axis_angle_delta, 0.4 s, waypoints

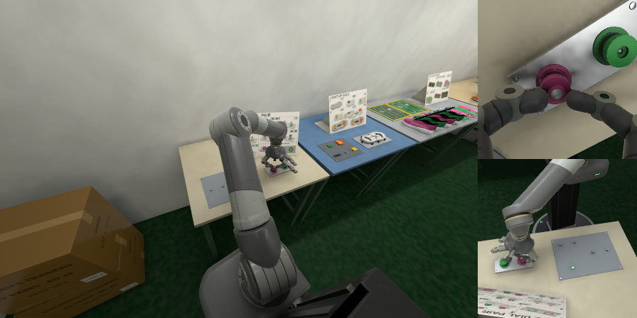R 478 -427 47, -5 -10 -99, -68 -72 11, 17, tips 0 -21 158, 30 121 160, 0 19 161, -30 122 159. Camera 11 114 777, 62 -37 -70, -52 -86 0

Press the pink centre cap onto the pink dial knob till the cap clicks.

position: -0.1 -0.1 0.6; rotation: 0.86 -0.42 -0.28 6.3; gripper: 1.6; thumb: 0.0 0.0 0.0; index: 0.0 0.4 -0.3; middle: 0.0 0.0 0.0; ring: 0.0 0.2 -0.2
